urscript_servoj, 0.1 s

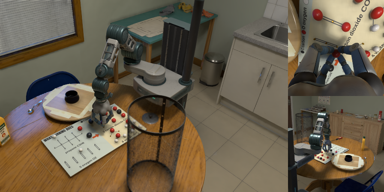R joints 75 -94 39 105 0 35 -42, 474 -36 65, 1 0 -100, 49 87 0, 20, tips 0 -20 156, 21 0 157, 0 19 157, -19 0 157. Torso joints 597. Base. Camera 1195 874 1135, -61 -51 -60, -67 74 5
servoj([1.3134, -1.6393, 0.6849, 1.8359, 0.0052, 0.6135, -0.7314])
rq_move(223)
set_thumb([0.000, -0.020, 0.156])
set_index([0.021, 0.000, 0.157])
set_middle([0.000, 0.019, 0.157])
set_ring([-0.019, 0.000, 0.157])
set_torso([0.597])
set_base([0.000, 0.000, 0.0000])

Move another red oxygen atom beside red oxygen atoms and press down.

servoj([1.3148, -1.6426, 0.6815, 1.8440, -0.0024, 0.6140, -0.7099])
rq_move(246)
set_thumb([0.000, -0.002, 0.146])
set_index([-0.007, 0.000, 0.140])
set_middle([0.000, -0.008, 0.140])
set_ring([0.008, 0.000, 0.140])
set_base([0.000, 0.000, -0.0002])
